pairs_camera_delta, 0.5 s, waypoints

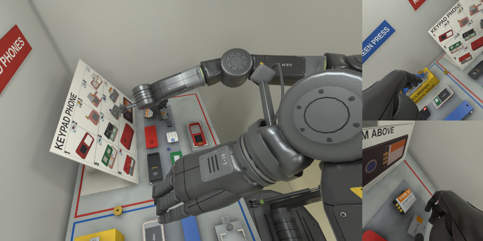R -90 -33 828, 33 59 74, -19 -72 66, 29, tips 16 17 107, 16 77 108, 7 43 74, -9 40 66, -22 39 59. L 29 121 310, 3 67 74, 100 -5 1, 96, tips 15 12 123, 21 -106 124, 4 -106 125, -13 -107 122, -28 -104 102. Base. Camera 1470, -3 -67 -74

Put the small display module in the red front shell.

R: position x=+9 y=+16 z=+17 rotation rx=+0.0 ry=+0.4 rz=+0.3 grip=+1 thumb thumb_x=-1 thumb_y=+0 thumb_z=+0 index index_x=+0 index_y=+0 index_z=+0 middle middle_x=+0 middle_y=+0 middle_z=+0 ring ring_x=+0 ring_y=+0 ring_z=+0 little little_x=+0 little_y=+0 little_z=+0 | L: position x=+0 y=+0 z=+0 rotation rx=-0.1 ry=+0.0 rz=+0.0 | base forward=+0 left=+0 turn_left=+0.0
